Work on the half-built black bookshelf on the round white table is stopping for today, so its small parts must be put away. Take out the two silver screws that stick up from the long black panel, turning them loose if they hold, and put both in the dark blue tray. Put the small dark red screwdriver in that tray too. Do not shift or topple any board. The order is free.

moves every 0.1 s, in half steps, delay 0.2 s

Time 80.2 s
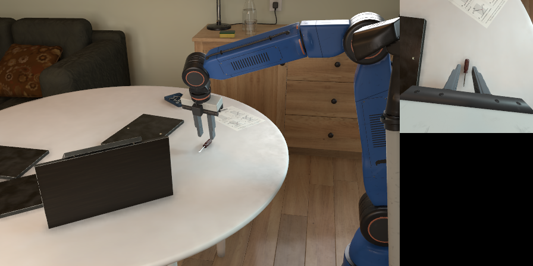C526 R499670600507595532590507457035

hold
R502506501
R503516503500500500495
R503526508
R502528510500500500494
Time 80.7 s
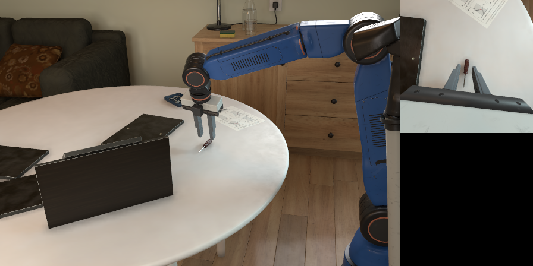C526 R499671600507595532590507457035

R503526508
R502518505
R501508503
hold
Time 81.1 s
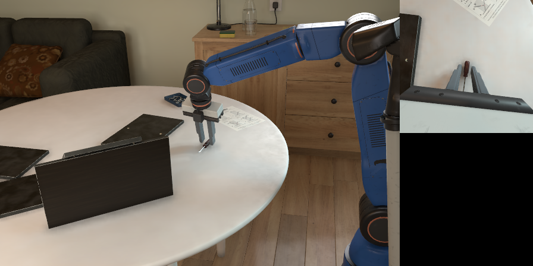C526 R500677602508595531590507457029

hold
R503496499500500500494
hold
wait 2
R500496500500500500494
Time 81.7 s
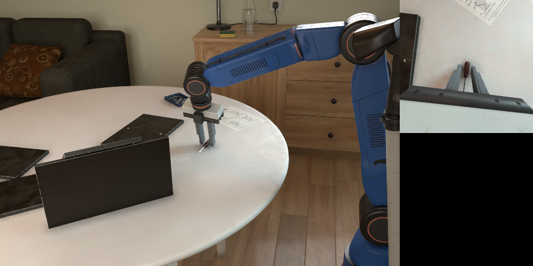C526 R500678603508595531590507457029

hold
R501498498500500500494
hold
R501498498500500500496
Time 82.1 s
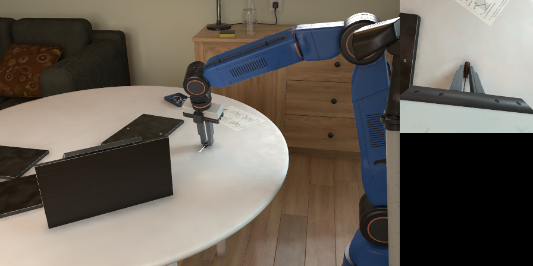C526 R500678603508595531590507457017

hold
R501496498500500500496
R501496498500500500504
hold
R502498501
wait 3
R501484498
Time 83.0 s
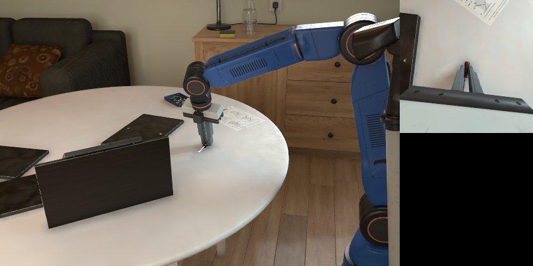C526 R500678603508595531590507457013

R500468500
R498444508501496503500
R496428518502490501500
R489424543500484500500
R481434570500482500500
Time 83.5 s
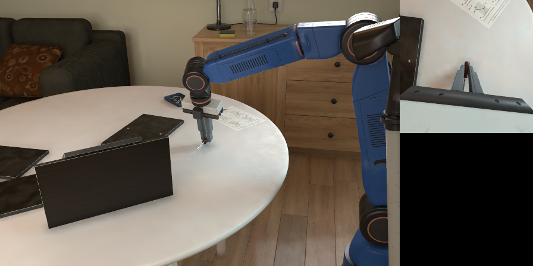C526 R499673603507595532591507458013

R475458592499480502500
R473478602501480503500
R470494607504480502500
R470496607504482502500
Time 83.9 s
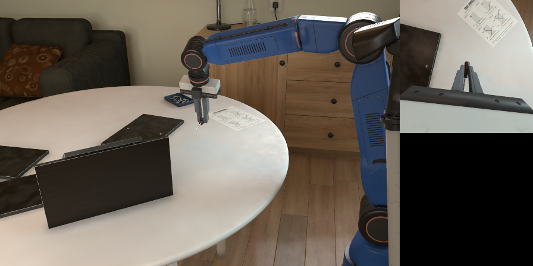C526 R496660616503595531595507470013

R470496607504482502500
R472496608502482501500
R470496607502482501500
R469496609501482503500
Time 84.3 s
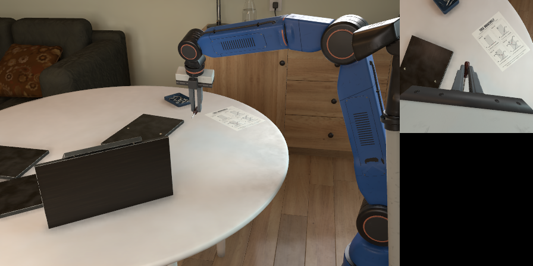C526 R489660638498595532598508483013

R470496607503482503500
R472496608504482502500
R470496607502482501500
R470496607502482501500
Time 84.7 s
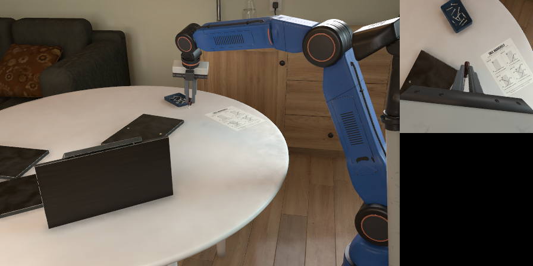C526 R483660661493595531600509495013

R471496606501482503500
R471496606503482503500
R470496607501482503500
R470498607502482501500
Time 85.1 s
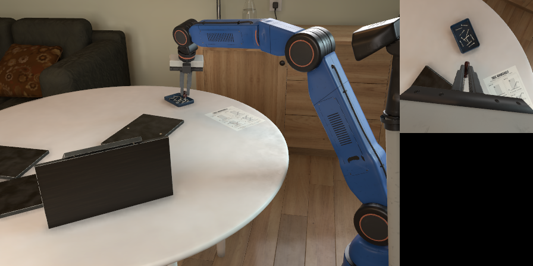C526 R477660683489595530599509508013

R471510606502480501500
R473522597503480503500
R477536578503482503500
R483542556501486503500
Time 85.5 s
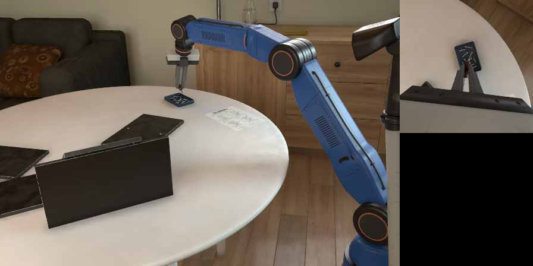C526 R471661705485595528597509522013

R489538533502490501500
R496528518
R500510504502498501500
hold
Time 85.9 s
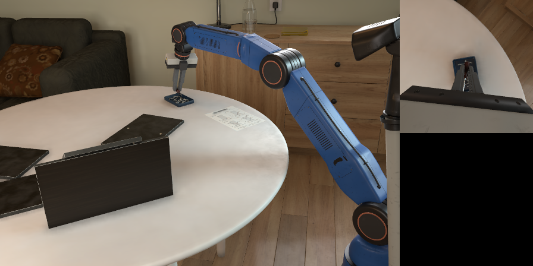C526 R467669718481594527594510532013

R501496498
hold
hold
hold
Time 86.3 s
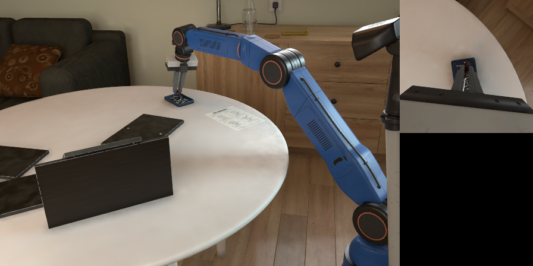C526 R467671719480594527594511533013

R501494498
R499494497
hold
hold
hold
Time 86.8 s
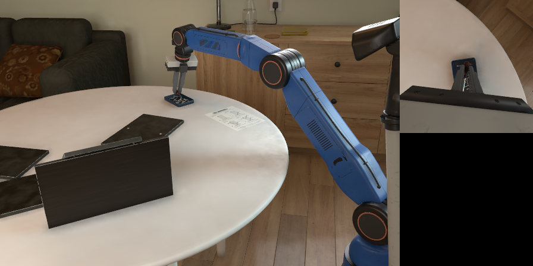C526 R467671719480594527594510533013

R503504499
R503514497500498500500
R501518498
R501516498500498500513
hold
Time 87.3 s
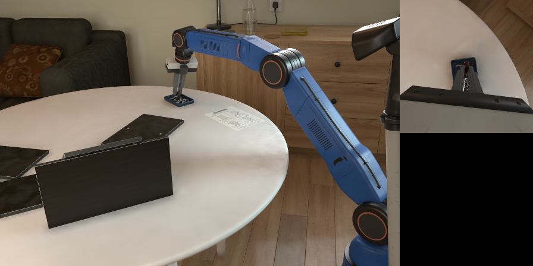C526 R467674719480594527594510534013

R501500498
hold
hold
hold
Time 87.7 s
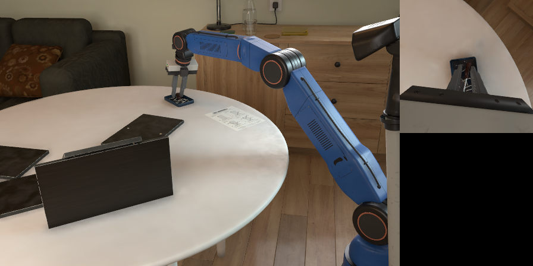C526 R467676719480594527593510534026

hold
hold
R501484498
R502468496500500500505
R506448492
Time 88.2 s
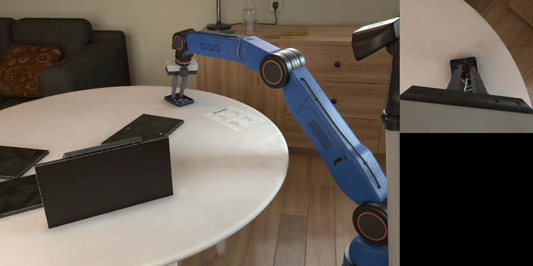C526 R467676719480594527593510534026

R513434486500500500520
R522420475
R530414468500500500530
R531418466
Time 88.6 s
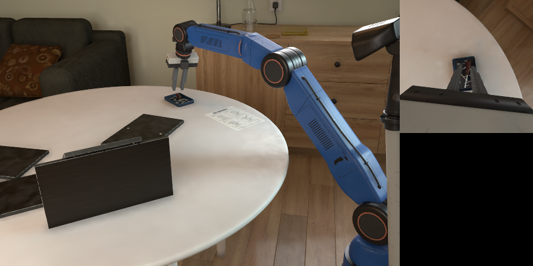C526 R468665717480594527593510534031

R527434471500500500504
R519454478
R514468484
R508482493
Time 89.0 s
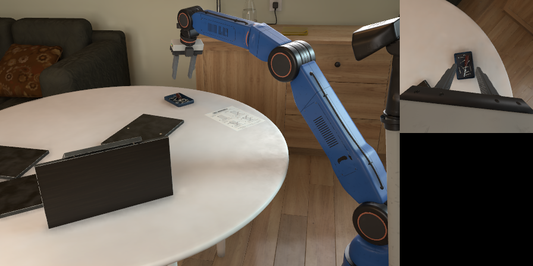C526 R474651711479594527593511534060

hold
hold
hold
hold
hold
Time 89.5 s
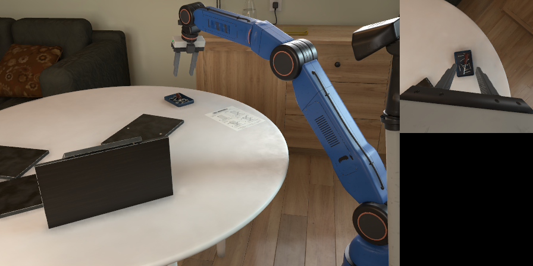C526 R475648710480594527593510534060

done
